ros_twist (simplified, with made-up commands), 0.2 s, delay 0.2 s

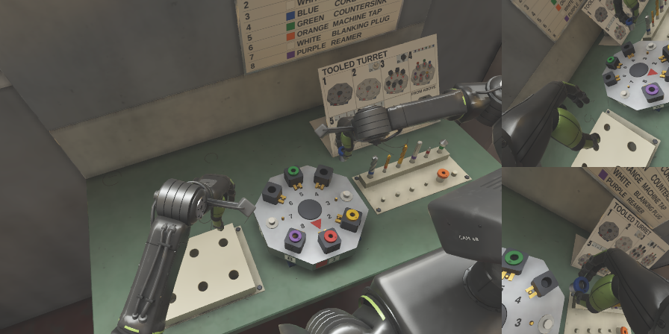R 486 -55 197, -1 -1 -100, 95 -30 0, 25, tips 15 26 124, 24 66 125, 7 66 125, -10 43 56, -22 42 51. L 380 313 276, 0 0 -100, -86 51 0, 58, tips 15 -10 125, 24 -83 126, 6 -83 125, -10 -40 66, -21 -40 59. Base. Camera -42 339 929, 61 -15 -78, -34 -93 -10

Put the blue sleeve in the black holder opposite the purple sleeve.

right_twist: {linear: {x: 0.013, y: 0.060, z: -0.087}, angular: {x: 0.00, y: -0.01, z: 0.03}}
right_gripper: {position: 0.010}
right_thumb: {thumb_x: 0.000, thumb_y: 0.000, thumb_z: 0.000}
right_index: {index_x: 0.000, index_y: 0.000, index_z: 0.000}
right_middle: {middle_x: 0.000, middle_y: 0.000, middle_z: 0.000}
right_ring: {ring_x: 0.000, ring_y: 0.000, ring_z: 0.000}
right_little: {little_x: 0.000, little_y: 0.000, little_z: 0.000}
left_twist: {linear: {x: 0.000, y: 0.000, z: 0.000}, angular: {x: 0.00, y: 0.00, z: 0.00}}
left_gripper: {position: 0.058}
left_thumb: {thumb_x: 0.000, thumb_y: 0.000, thumb_z: 0.000}
left_index: {index_x: 0.000, index_y: 0.000, index_z: 0.000}
left_middle: {middle_x: 0.000, middle_y: 0.000, middle_z: 0.000}
left_ring: {ring_x: 0.000, ring_y: 0.000, ring_z: 0.000}
left_little: {little_x: 0.000, little_y: 0.000, little_z: 0.000}
cmd_vel: {linear: {x: 0.000, y: 0.000}, angular: {z: 0.00}}
